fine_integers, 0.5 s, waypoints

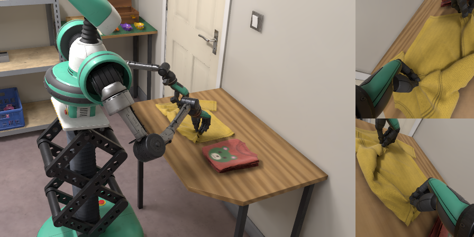R 504 -118 806, 3 1 -100, 88 48 3, 0, tips 15 43 124, 22 51 126, 3 46 125, -13 47 121, -28 49 109. L 537 142 788, -6 0 -100, -88 48 5, 0, tips 13 -44 124, 22 -52 126, 7 -50 125, -13 -47 122, -28 -49 109. Base. Camera -309 -1483 1799, 39 76 -51, 90 -43 5
50446,-11838,80552,15889,26882,396,0,1547,4289,12395,2214,5135,12601,330,4625,12484,-1257,4675,12150,-2762,4906,10926,53685,14192,78833,15833,-26570,-481,0,1276,-4355,12399,2194,-5156,12607,659,-4975,12507,-1252,-4694,12203,-2791,-4892,10916,0,0,0

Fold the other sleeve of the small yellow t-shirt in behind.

49406,-13558,80952,17700,25797,328,9,2174,8399,9763,1801,2482,11208,502,3445,11845,-1255,4699,12145,-2752,4935,10921,53324,14364,80033,16288,-26293,-478,33,2129,-8551,9683,1767,-2477,11211,485,-3790,11840,-1252,-4689,12204,-2776,-4917,10915,44,1,0
